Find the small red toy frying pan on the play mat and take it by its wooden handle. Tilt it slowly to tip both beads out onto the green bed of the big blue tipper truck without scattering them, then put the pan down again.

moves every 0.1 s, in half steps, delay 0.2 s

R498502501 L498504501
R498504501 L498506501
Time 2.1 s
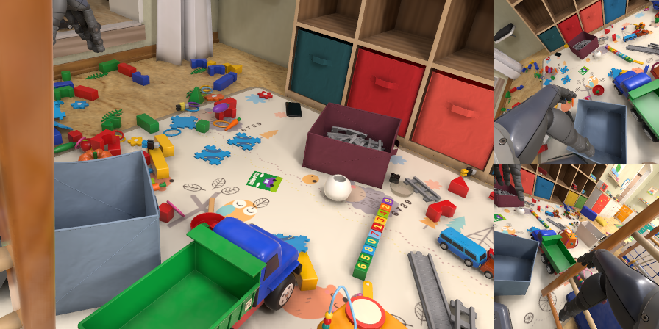C532 R373577395512599510599489488096t515488623i521606624m504606625r487607622l472604602e285584400 L421574463506597477444484419096t515512623i521394624m504394625r487393622l472396602e341560423

R500512500e516510497 L497514500e509504492
R500522500e517520496 L497524500e509514492
R498532501e517530496 L498532501e511524491
R500538500e515536496 L500540500e511530491
R500548500e510540497 L499548498e506536495
R498552501e507540499 L497554500e503538497
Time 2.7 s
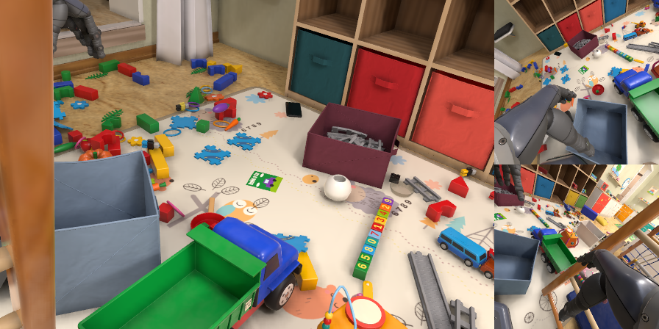C532 R373582395512599510599489488096t515488623i521606624m504606625r487607622l472604602e285590400 L421579463506597477444484418096t515512623i521394624m504394625r487393622l472396602e341566424

R498550501e509540498 L498552501e505538496
R500544500e513540497 L498546501e508536494
R500542500e515540496 L497542500e508534491
R498540501e517540496 L497540500e510534490
R500540500e517540496 L497542500e511534491
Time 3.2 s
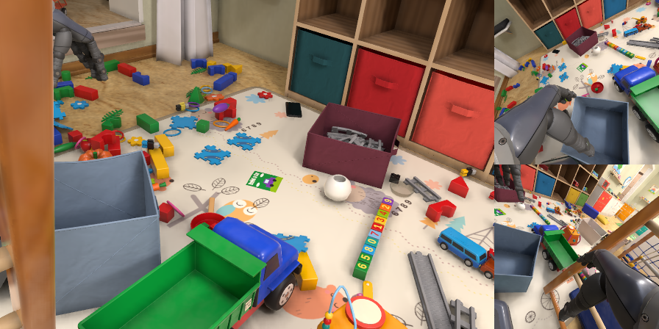C532 R373594395512599510599489488096t515488623i521606624m504606625r487607622l472604602e284599401 L421591463506597477444484419096t515512623i521394624m504394625r487393622l472396602e340575425

R501540502e517540496 L498542501e511534491
R500542500e515540496 L500544500e509534492
R498542501e515540496 L500544500e511534491
R498544501e513540497 L497544500e509536492
R498542501e516540497 L497542500e509536492
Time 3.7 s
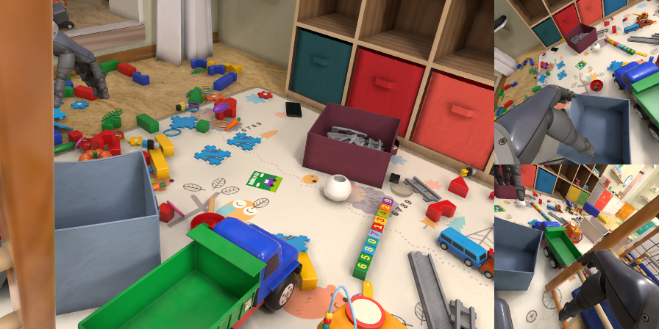C532 R373606395512599510599489488096t515488623i521606624m504606625r487607622l472604602e284612401 L421603463506597477444484418096t515512623i521394624m504394625r487393622l472396602e340588424

R500542500e516540497 L498544501e509536492
R500540500e517540496 L498544501e511534491
R500542500e515540496 L498544501e510534490
R500542500e515540496 L499544498e509534492
R498544501e515540496 L499544498e509534492
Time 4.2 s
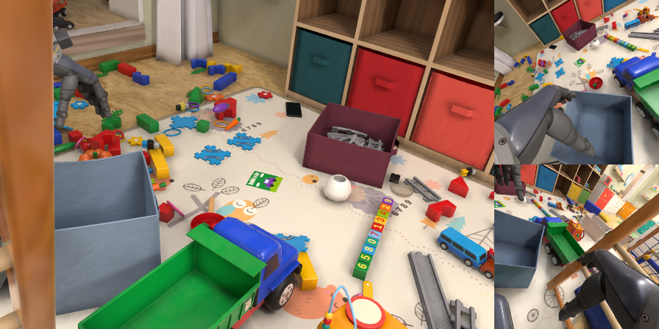C532 R373617395512599510599489488096t515488623i521606624m504606625r487607622l472604602e284623401 L421614463506597477444484419096t515512623i521394624m504394625r487393622l472396602e340599424

R498542501e517540496 L497542500e511534491
R500540500e517540496 L498542501e511536491
R500542500e516540497 L498544501e509536492
R500542500e516540497 L498544501e511536491
R498542501e515540496 L499542498e511534491
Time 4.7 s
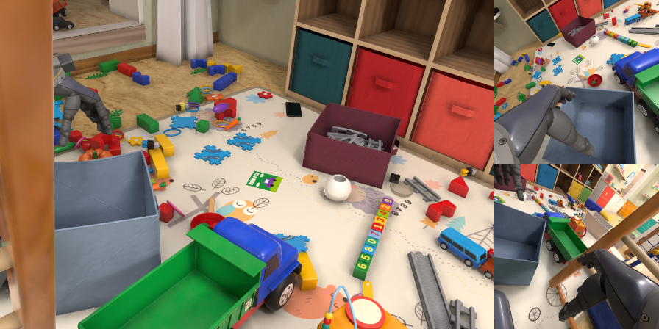C532 R373628395512599510599489488096t515488623i521606624m504606625r487607622l472604602e284634401 L421625463506597477444484418096t515512623i521394624m504394625r487393622l472396602e340611424

R500538500e519540495 L499538498e512532490
R500530500e526540494 L498532501e517530486
R500520503e526528494 L498522501e517518486
R498512501e519512495 L498512501
R500504500
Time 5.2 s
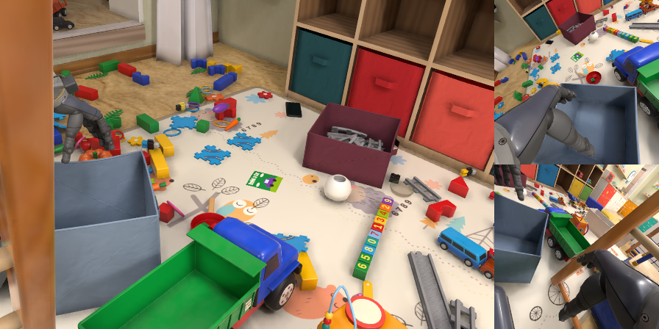C532 R373637395512599510599489488096t515488623i521606624m504606625r487607622l472604602e285644400 L421634463506597477444484418096t515512623i521394624m504394625r487393622l472396602e341620423

hold
L499506498
hold
Lt500498501i500502501m500502500r500503500l500502501
L509504511503502495500t500490501i500510501m500511500r500511500l500508504
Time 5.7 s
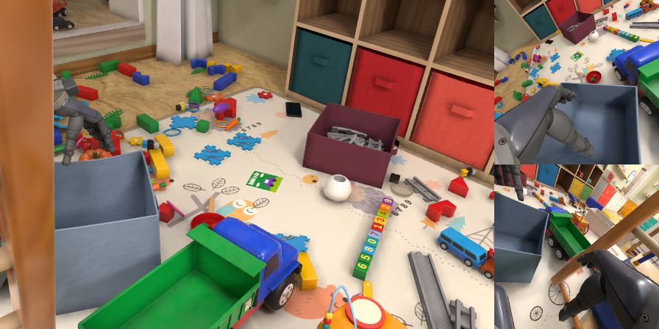C532 R373638395512599510599489488096t515488623i521606624m504606625r487607622l472604602e286645400 L421634463506597477444484419096t515512623i521394624m504394625r487393622l472396602e341620423

L523502522508504491500t500489501i500511501m500512500r500512500l500508504
L539500535513508487500t500487500i500512500m500512500r500512500
L552500545516510482500t500497500i500501500m500501500r500505500l501505502
L562500558521512478500t500487501i500506501m500504500r500505500l501506502
L570502564524514475500t500497500i500504500m500505500
